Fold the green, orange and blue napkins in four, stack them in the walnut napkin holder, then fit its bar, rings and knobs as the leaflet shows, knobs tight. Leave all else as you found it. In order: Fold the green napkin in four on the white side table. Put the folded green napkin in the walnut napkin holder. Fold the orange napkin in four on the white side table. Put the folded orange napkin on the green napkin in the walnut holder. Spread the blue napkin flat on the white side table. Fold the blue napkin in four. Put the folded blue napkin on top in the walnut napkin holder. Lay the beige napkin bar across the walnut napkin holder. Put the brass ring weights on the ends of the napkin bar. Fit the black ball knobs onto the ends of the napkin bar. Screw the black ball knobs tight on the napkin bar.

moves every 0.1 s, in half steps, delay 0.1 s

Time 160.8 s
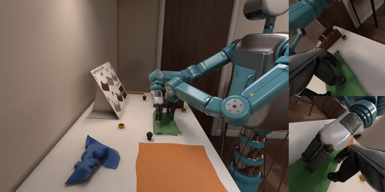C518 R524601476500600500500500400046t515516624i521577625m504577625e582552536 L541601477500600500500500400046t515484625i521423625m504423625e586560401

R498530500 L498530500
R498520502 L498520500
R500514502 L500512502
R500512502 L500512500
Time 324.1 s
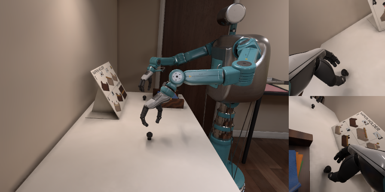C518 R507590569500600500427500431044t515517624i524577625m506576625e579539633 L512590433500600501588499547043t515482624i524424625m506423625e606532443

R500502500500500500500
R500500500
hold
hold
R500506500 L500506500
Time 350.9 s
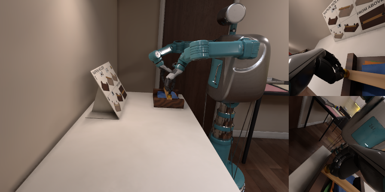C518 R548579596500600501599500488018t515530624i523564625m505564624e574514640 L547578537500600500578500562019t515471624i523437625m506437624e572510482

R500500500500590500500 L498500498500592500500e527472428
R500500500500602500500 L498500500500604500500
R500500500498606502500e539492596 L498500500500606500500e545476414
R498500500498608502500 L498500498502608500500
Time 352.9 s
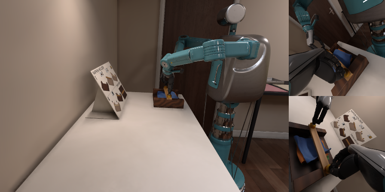C518 R548579596501600501410501456018t515530624i524564625m505564624e589503673 L547578537500600500467500406018t516470624i523436625m506437625e580511464

R498500500500608502500 L502500498500606500500
R498500500502608500500e452522413 L502500500498606502500e465500595
R498500500502604500500 L502500500498604502500e471488594
R500500502502586500500 L500500498498586500500
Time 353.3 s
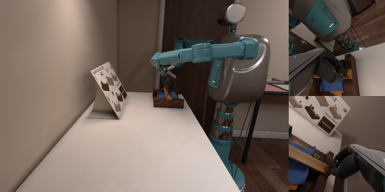C518 R548579596500600500405500532018t515530624i524563625m505563624e580509658 L547578537500600501410501456018t516470624i523436625m506437625e572514483

R500500502500562500500e483506450 L500500498498562500500
R500500500502534500500 L500500498498534502500
Lt501471488i498514495
hold
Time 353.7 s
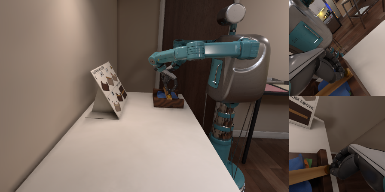C518 R548579596499600500430499572018t515530624i524563625m505564624e575511647 L547578537501600501400501502018t516470624i523436625m506437625e569513494

hold
Rt501516495i499493498m500493498 Lt501485495i499507498m500507497
Rt499500500i500499500m500499500 Lt501500500i500500501m500501500
Rt500499500i500501500m500501500 Lt500501500i500499500m500499500
Rt500499500i500502500m500501500 L500500498t500501500i500498500m500498500
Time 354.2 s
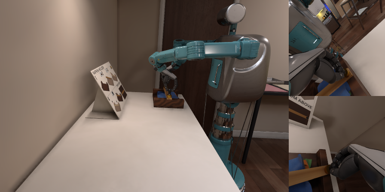C518 R548579596499600501431499572020t514529624i524564625m505564625e575511647 L547578537500600500400500503020t515471624i523436625m506436625e569513494

Rt500499500i500502500m500502500 Lt500501500i500498500m500498500
Rt500498500i500503500m500503500 Lt500502500i500497500m500497500
Rt500494500i500505500m500506500 L500500500t500505500i500495500m500494500
Ri500505500m501505500 Li500496500m500494500
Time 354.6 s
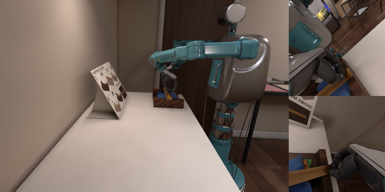C518 R548579596500600501431499572025t514527624i524567625m505567625e575511647 L547578537500600500400500502026t515474624i523433625m506433625e569513494

Rt501497500i500503500m501503500 Lt500503500m500497500
hold
R500500500498488500500 L500500500500488500500
R500500500498468500500 L500500500500468500500
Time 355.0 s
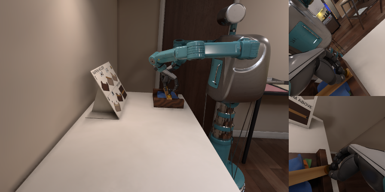C518 R548579596500600501431499572033t515522624i524571625m506571625e575511647 L547578537500600500400500502033t515477624i523430625m506429625e569513494

R500500502500442500500 L500500500500442500500e508496457
R500500500500416500500e526474565 L500500500500414500500
R500498500500400500500 L500500500500398500500
R500498500500394498500e546474585 L500500500502394500500
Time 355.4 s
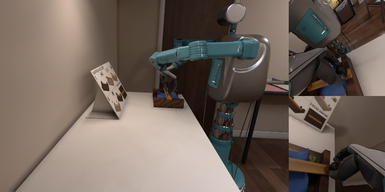C518 R548579596500600500408500539033t515523624i524571625m506571625e578508656 L547579537500600499407500463033t515477624i523430625m506429625e571513485

R500500500500394498500 L500500498502394500500e541488406
R500500500498394500500 L500498498502394500500
R502500502498402500500e534468540 L500498500502402500500
R500500502498418500500 L500498500502418500500e531470453
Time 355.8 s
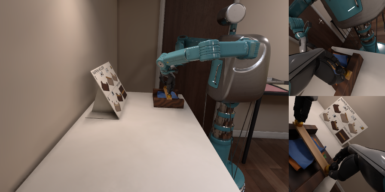C518 R548579596500600501407501463033t515523624i524571625m506571625e588503671 L547579537500600499461499408033t515477624i523430625m506429625e579511466

R498498500498428498500 L500500500502428500500
R500498500498436498500 L500500500500436500500
R498498502500450500500e492458475 L502500500500448500500e509454495
R494498499500460502500 L500500500500458500500e501444508
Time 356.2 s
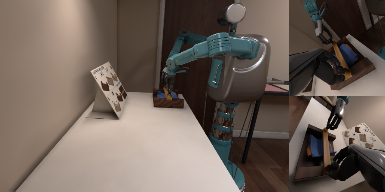C518 R549579596501600501441501419033t515523624i524571625m506571625e590492670 L546579537500600499515499401033t515477624i523430625m506429625e584503458

R498500500500460500500e502544518 L500500500500462500500
R500500500500460500500e504538519 L502500500500462500500e501468508
R502502500500458500500e504572520 L504500502500460500500e503506488
R500500496500446500500e500592516 L502500500500448500500e512548475
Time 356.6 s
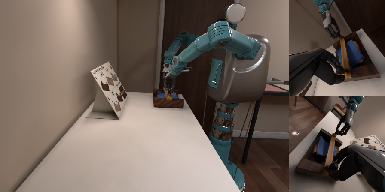C518 R548579597500600501467501406033t515523624i524571625m506571625e589496671 L547579537500600499543499410033t515477624i523430625m506429625e584493460

R500502504500436498500 L498502500500434500500e509574475
R500500502498426500500 L496500500500424500500
R500500498500412500500 L496498498500412502500
R500500498500400500500 L498498500500400502500
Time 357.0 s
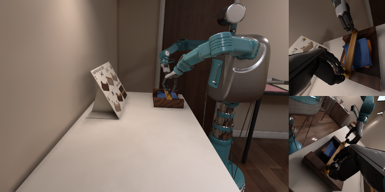C518 R548579596500600500512500401033t515523624i524571625m506571625e587511671 L547579537501600499578499438033t515477624i523430625m506429625e585505456

R500500500500394500500 L498500502502394502500
R500500500500394500500e457508407 L500500502500394502500e450522579
R500500500502394500500 L500500500498394500500e451508594
R498500500502396502500e467488404 L500500500498396500500
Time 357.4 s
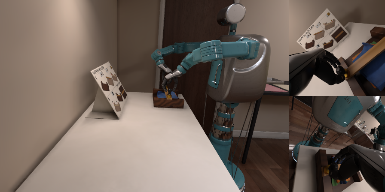C518 R548578596500600499582499443033t515523624i524571625m506571625e576515649 L547578537500600501598500518033t515477624i523430625m506429625e575512473

R498500500504414502500 L502502500498414500500e470508575
R498500500504438502500 L502502502498438500500e480494558
R500502502502468500500 L502500502498468500500
R500502502502490500500
